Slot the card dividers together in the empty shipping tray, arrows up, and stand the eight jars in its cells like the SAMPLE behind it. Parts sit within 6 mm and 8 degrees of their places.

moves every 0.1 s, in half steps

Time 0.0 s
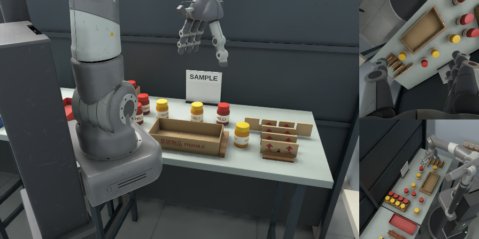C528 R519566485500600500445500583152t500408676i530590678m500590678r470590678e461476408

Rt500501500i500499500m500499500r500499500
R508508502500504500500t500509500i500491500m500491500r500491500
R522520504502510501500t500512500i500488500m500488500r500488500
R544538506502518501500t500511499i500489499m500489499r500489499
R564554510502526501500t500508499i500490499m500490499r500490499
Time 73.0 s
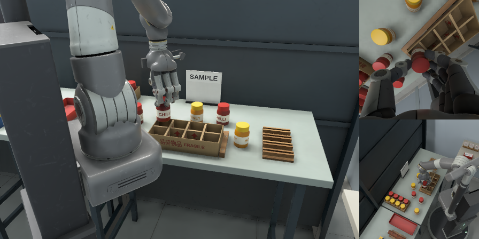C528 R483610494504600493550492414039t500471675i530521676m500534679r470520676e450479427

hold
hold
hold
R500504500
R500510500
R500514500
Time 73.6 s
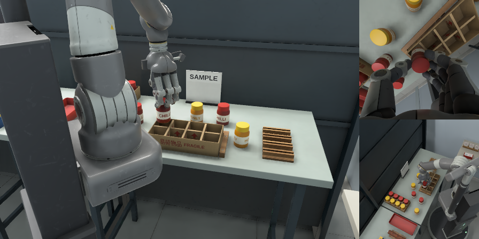C528 R483611494504600493551492414039t500471675i530521676m500534679r470520676e450479429

R500516500
R500520500
R500526500t500511498i500499500m500482496r500499500
R500532500
R501534498
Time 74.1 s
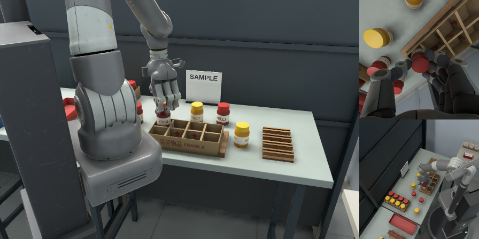C528 R483618494504600493550492414039t500471676i530520676m500534679r470520676e447481435

R501532498i500499500m500481495r500499500
R500528500
R500520500
R500512500
R500506500t500512497i500499500m500480495r500499500
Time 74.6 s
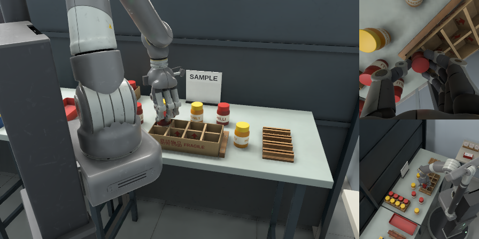C528 R483625494504600493550492414039t500471676i530519676m500534679r470519676e445484441

R500504500
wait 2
Rt500509498m500485497
R500500500t500503499m500495499
Rt500499500i500501500m500501500r500501500
R500498500t500498500i500503500m500502500r500503500
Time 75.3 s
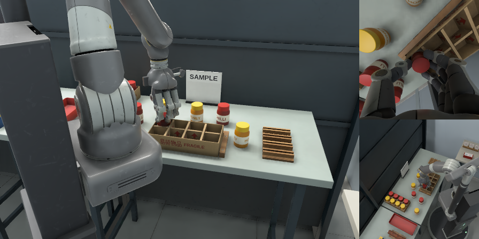C528 R483625494504600493550492414042t500471676i530519676m500536680r470518676e445484441

R500482500t500496500i500504500m500502500r500504500
R496466500t500495500i500505500m500503500r500505500
R476460499t500488500i500516501m500511499r500517501
R452464503t500486500i500520502m500511499r500520502
R424474505t500489500m500506499r500518502
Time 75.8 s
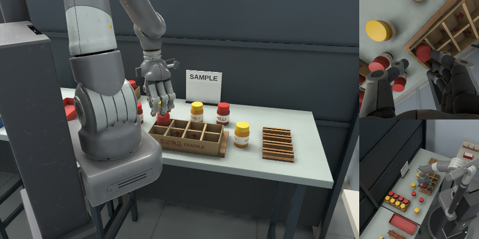C528 R478617494504600494550492414060t500461676i530533677m500545679r470533677e446480433

R403484506499500502500i500510501m500499499r500510501e500490469
R397492505501500503500e507492477
R397496505e501496485
R397498505502498501500r500501500e496498491
R396498506i500501500
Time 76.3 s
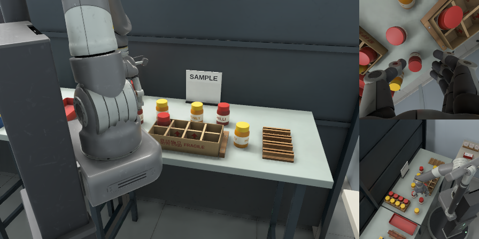C528 R447615496504600495551493414066t500455676i530542678m500544678r470543678e446479427

R396500506503500504500
R395502504503500504500e481504506
R397502505e483506512
R402506505501500503500e479508516
R414510506
